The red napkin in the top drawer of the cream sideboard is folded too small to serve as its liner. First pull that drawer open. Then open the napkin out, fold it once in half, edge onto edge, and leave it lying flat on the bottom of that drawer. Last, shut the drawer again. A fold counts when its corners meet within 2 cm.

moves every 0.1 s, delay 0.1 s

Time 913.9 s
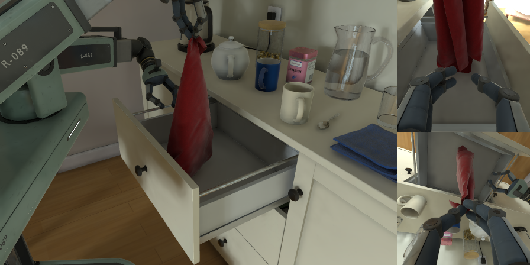C530 R497546457517596523417501556000t500496646i512507648m488511646e472498425 L473614490540557428412503453026t500522645i512479647m488479647e438574511

R504490501497482494500 L504511492
R504490500497483494500 L503511492499503501500
R504491500497484494500 L503510493499503501500
R504491500497485495500 L503509494499503501500
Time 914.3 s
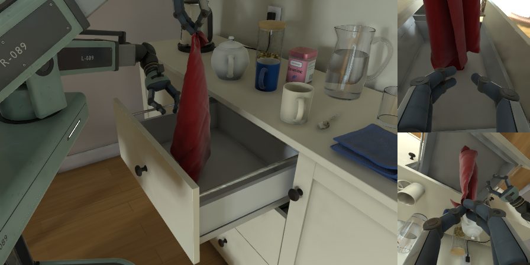C530 R498543457519595523409508541000t500496646i512507648m488511646e472496426 L474618488538556426410502456026t500522645i512479647m488479647e440578511

R503492500498488496500 L503507494
R502494499498490497500 L503506495499502501500
R502495499499493498500 L502504496
R501497499499495498500
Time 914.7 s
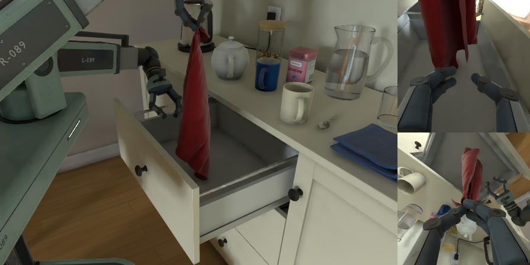C530 R499541457520595523405513529000t500496646i512507648m488511646e472494426 L475620486535556425409500458026t500522645i512479647m488479647e442580510

L500501498
L500500499
hold
R501499499
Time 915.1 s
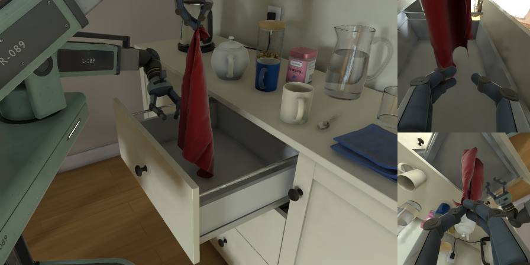C530 R499541457520595523404514525000t500496646i512507648m488511646e472494426 L475621486534556424409500458026t500522645i512479647m488479647e442580510

hold
hold
hold
R500499499
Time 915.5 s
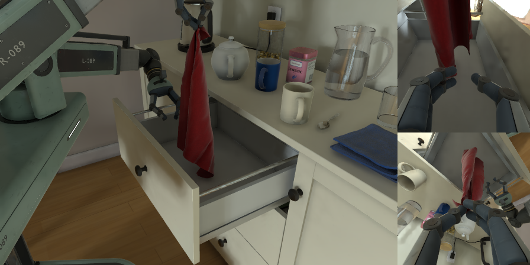C530 R499541457520595523404514525000t500496646i512507648m488511646e472494426 L475621486534556424409500458026t500522645i512479647m488479647e442580510

hold
hold
hold
hold
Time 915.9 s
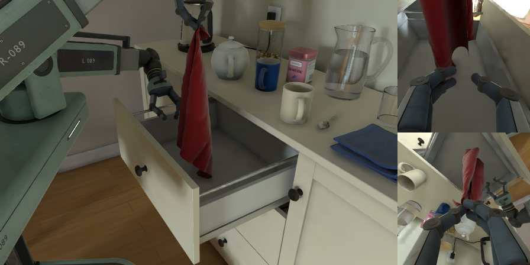C530 R499541457520595523404514525000t500496646i512507648m488511646e472494426 L475621486534556424409500458026t500522645i512479647m488479647e442580510

hold
hold
hold
hold
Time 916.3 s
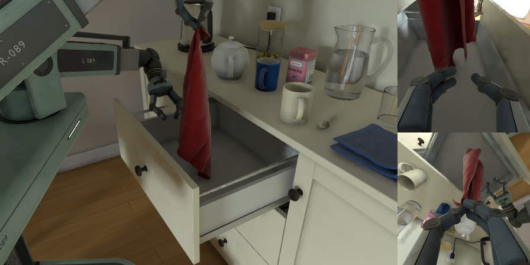C530 R499541457520595523404514525000t500496646i512507648m488511646e472494426 L475621486534556424409500458026t500522645i512479647m488479647e442580510

hold
hold
L501500497
L503502494
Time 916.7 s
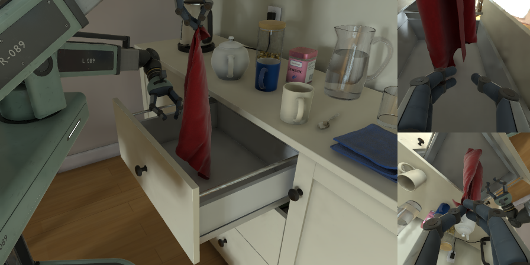C530 R499541457520595523404514525000t500496646i512507648m488511646e472494426 L475621486534556425409500458026t500522645i512479647m488479647e442580510

L505506489
L508509484
L510512479
L512514475
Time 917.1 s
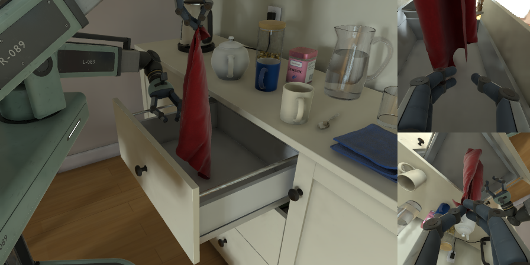C530 R499541457520595523404514525000t500496646i512507648m488511646e472494426 L477624481534556424409500458026t500522645i512479647m488479647e444582507

L513516473
L513515472
L512513474
L512510476
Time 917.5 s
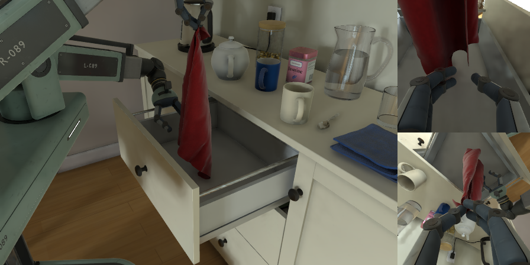C530 R499541457520595523404514525000t500496646i512507648m488511646e472494426 L481628474534556424409500458026t500522645i512479647m488479647e447586499

L510507479
L509504480
L507502483
L506501486
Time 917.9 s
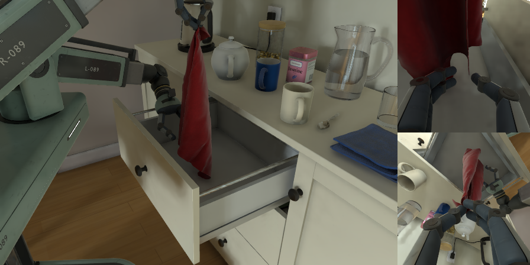C530 R499541457520595523404514525000t500496646i512507648m488511646e472494426 L484631467534556424409500458026t500522645i512479647m488479647e449588494

L505501490
L504500493
hold
L501499497
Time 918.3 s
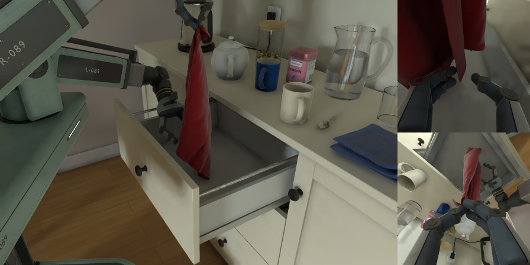C530 R499541457520595523404514525000t500496646i512507648m488511646e472494426 L485631464534556425409500458026t500522645i512479647m488479647e450588492

hold
hold
hold
Lt500496500i500505500m500505500
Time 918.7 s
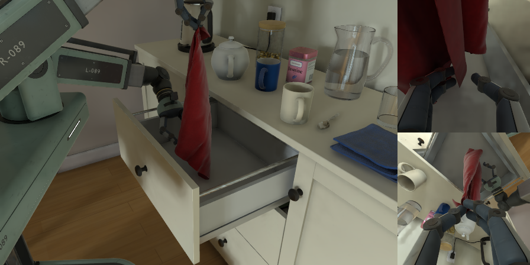C530 R499541457520595523404514525000t500496646i512507648m488511646e472494426 L485631464534556425409500458026t500522645i512479647m488479647e450588492

Lt500495500i500506500m500506500
Lt500495500
Lt500495500i500506500m500506500
Lt500495500i500506500m500506500
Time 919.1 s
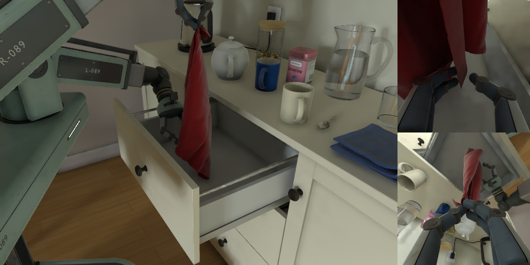C530 R499541457520595523404514525000t500496646i512507648m488511646e472494426 L485631464534556425409500458016t500517645i512484647m488484647e450588492

Lt500495500i500506500m500506500
Lt500495500i500506499m500506499
Lt500495500i500506499m500506499
Lt500495500i500506500m500506500
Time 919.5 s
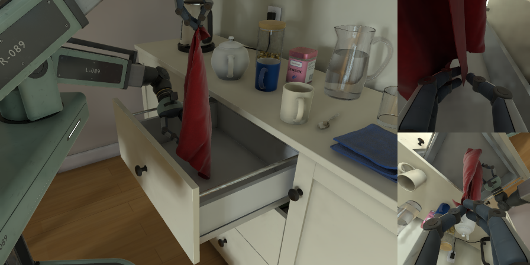C530 R499541457520595523404514525000t500496646i512507648m488511646e472494426 L485631464534556425409500458003t500511645i512491647m488491647e450588492

Lt500495500i500505500m500505500
Lt500495500i500505500m500505500
Lt500495500i500505500m500505500
Lt500494499
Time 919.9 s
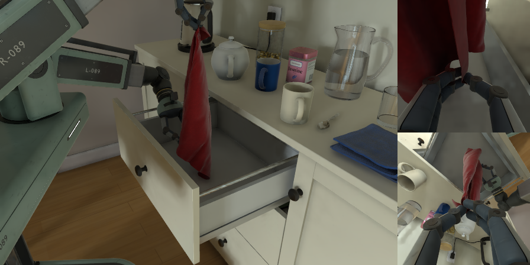C530 R499541457520595523404514525000t500496646i512507648m488511646e472494426 L485631464534556425409500458000t500508646i512495647m488495647e450588492

Lt500495498i500504498m500504498
Lt500491496i500508497m500508497
Lt500490495m500508496
hold
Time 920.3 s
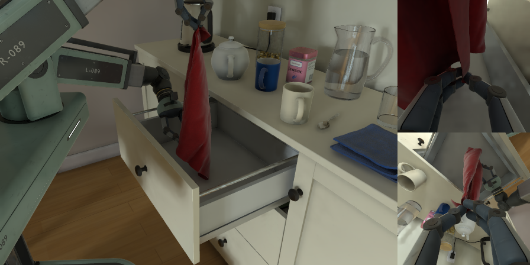C530 R499541457520595523404514525000t500496646i512507648m488511646e472494426 L485631464534556425409500458000t500507647i512496648m488495648e450588492

hold
hold
hold
hold
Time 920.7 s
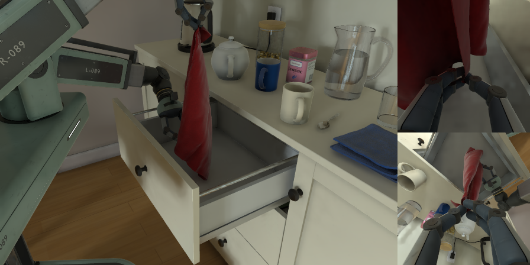C530 R499541457520595523404514525000t500496646i512507648m488511646e472494426 L485631464534556425409500458000t500508647i512496648m488496648e450588492

hold
hold
hold
R502498497500499501500 L499497502
R503498494501499501500 L498494505501500501500
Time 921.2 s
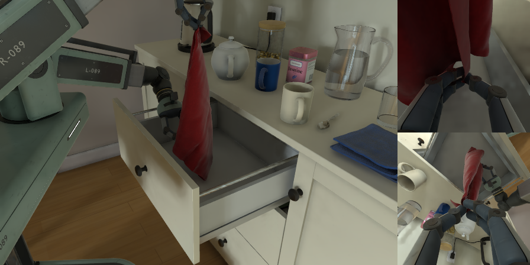C530 R499541457520595523404514525000t500496646i512507648m488511646e472494426 L485631464534556424409500458000t500508647i512496648m488496648e450588492

R507497489501498502500 L496488510503500501500
R509497484502497502500 L494482514504500502500
R513497478502496502500 L491474520506499503500
R516497472503495503500 L489467525507498504500
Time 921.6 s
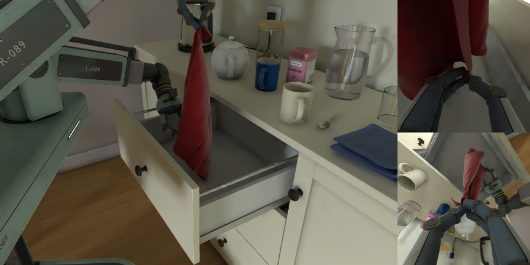C530 R501540454518595525403512523000t500496646i512507648m488511646e476494421 L484628467534558426409500458000t500507647i512496648m488496648e449583494

R519499468503495503500 L487459529509498504500
R521500465504495503500 L486453531511498504500
R522504464504495503500 L486449531512497504500
R521507465504496504500 L487447529513496504500
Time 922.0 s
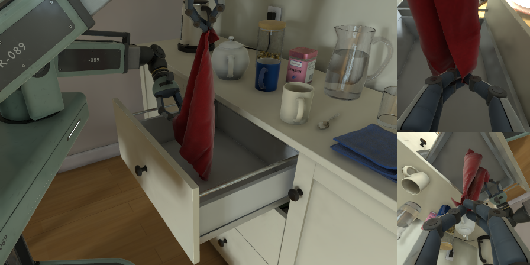C530 R507540443513594530402508517000t500496646i512507648m488511646e483494410 L479613478533568435410501456000t500507647i512496648m488496648e445567497

R519512467504498504500 L489445526514496503500
R518517469504500505500 L491443523515496503500
R516522471504501505500 L493442519516496503500
R515526473503502506500 L494440516516495503500t500491496
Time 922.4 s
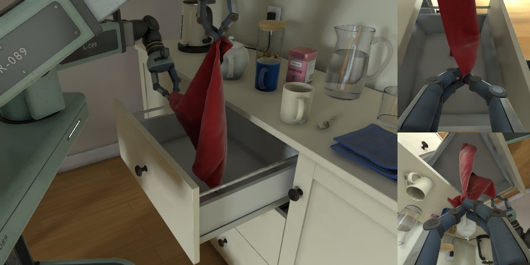C530 R512544434508594534401503516000t500496646i512507648m488511646e490499400 L476598486533578446412504453000t500507647i512496648m488496648e443549497

R514530475502503507500 L496439513516495503500
R513533477502504507500 L497439510517495503500
R511536480502505508500 L499441507518495503500
R509539482502505508500 L500444505518495504500
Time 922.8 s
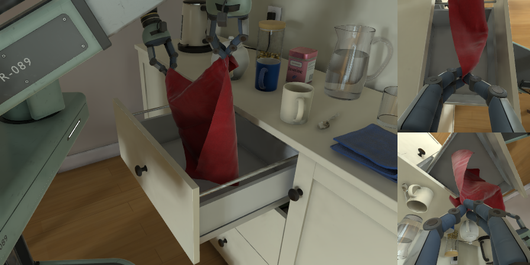C530 R517554427502593537402495519000t500496646i512507648m488511646e496508392 L475579491532587463414511449000t500507647i512496648m488496648e442530492

R506543487502506509500 L502448501519496504500
R502546491502507510500 L505452497519496505500
R499549496502509511500 L507457493520497506500
R496552500503510512500 L509461489521497507500
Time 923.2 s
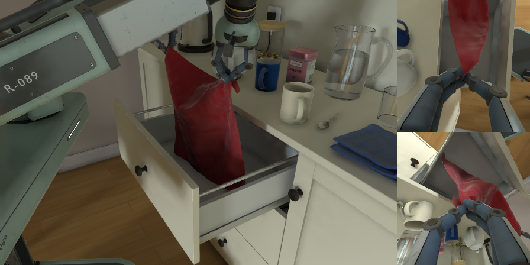C530 R518568423496592539405485526000t500496646i512507648m488511646e500521388 L476563492529594484416517448000t500507647i512496648m488496648e444515482

R494555504503510512500 L510465486522497508500
R492556507503510513500 L511468484522497508500
R491555509503511513500 L511470483520497507500
R489553512503511513500 L511472483518498506500
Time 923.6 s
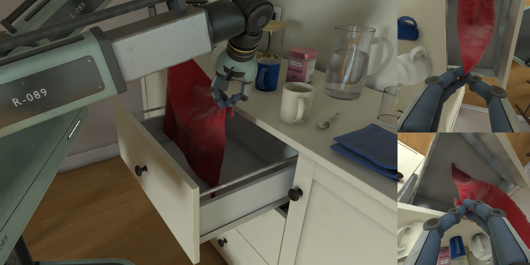C530 R516585424488590543411471535000t500496646i512507648m488511646e502537388 L479552488521597508416522450000t500507647i512496648m488496648e450506468

R487549515504511512500 L511476483515498504500
R485545518504511512500 L510479484511499502500
R483540521503512512500 L510483484507499500500
R482537524503512512500 L509486485504500498500
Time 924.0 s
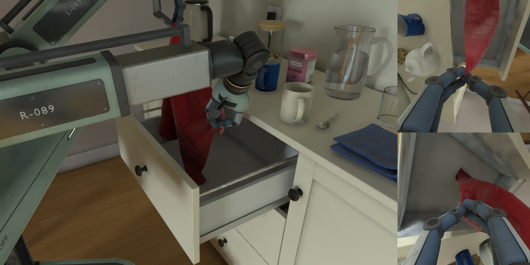C530 R512601429481585548421458544000t500496646i512507648m488511646e501551389 L482545483517596524416527453000t500507647i512496648m488496648e455501458

R480534526503512512500 L508488485502500497500
R480531527503512511500 L508489486500501496500
R480529527503511511500 L507490486499501496500
R482526525503510510500 L507491487499501496500
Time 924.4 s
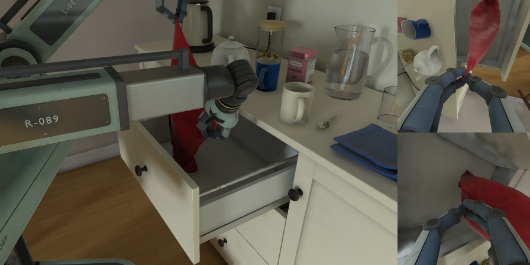C530 R506612438477581554433447552000t500496646i512507648m488511646e497562394 L484541479520594526417531453000t500507647i512496648m488496648e455499454

R484522521502509509500 L506492489499501496500
R487518518502507507500 L505494491
R491513513501505505500 L504495494499500497500
R494509509501504503500 L503497495
